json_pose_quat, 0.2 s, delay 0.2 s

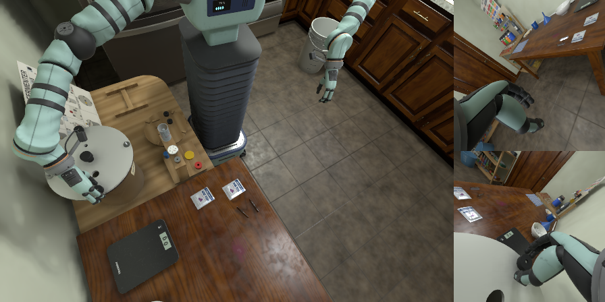R 505 -602 237, -1 5 -100, 97 23 0, 37, tips 13 14 104, 18 64 106, 3 64 105. L 411 287 223, 0 0 -100, -97 26 0, 32, tips 13 -17 104, 17 -61 105, 3 -62 105. Base. Camera 788 -346 868, -38 23 -90, 38 92 7
{"right": {"position": [0.505, -0.602, 0.237], "rotation": [0.019, -0.621, -0.783, -0.015], "gripper": 0.037, "thumb": [0.013, 0.014, 0.104], "index": [0.018, 0.064, 0.106], "middle": [0.003, 0.064, 0.105]}, "left": {"position": [0.411, 0.287, 0.223], "rotation": [0.001, 0.608, -0.794, -0.001], "gripper": 0.032, "thumb": [0.013, -0.017, 0.104], "index": [0.017, -0.061, 0.105], "middle": [0.003, -0.062, 0.105]}, "base": [0.000, 0.000, 0.000]}

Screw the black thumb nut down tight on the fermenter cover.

{"right": {"position": [0.506, -0.600, 0.237], "rotation": [0.020, -0.553, -0.833, -0.015], "thumb": [0.012, 0.014, 0.104]}, "left": {"position": [0.411, 0.288, 0.223], "rotation": [0.002, 0.608, -0.794, -0.001], "gripper": 0.033, "thumb": [0.013, -0.016, 0.104]}}
